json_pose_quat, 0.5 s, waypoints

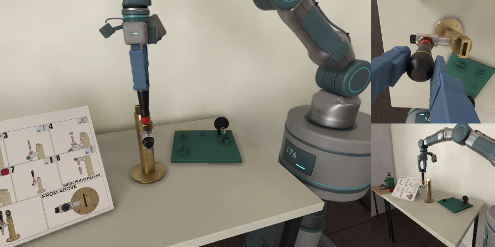R 722 -57 342, 1 0 -100, -30 -95 -1, 32. Base. Camera 823 519 497, -32 -84 -43, -93 36 -2
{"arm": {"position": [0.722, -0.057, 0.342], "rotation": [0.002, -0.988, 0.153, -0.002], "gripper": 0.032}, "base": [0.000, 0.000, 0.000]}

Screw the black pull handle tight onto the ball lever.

{"arm": {"position": [0.712, -0.047, 0.341], "rotation": [0.006, -0.825, 0.565, 0.001], "gripper": 0.022}}
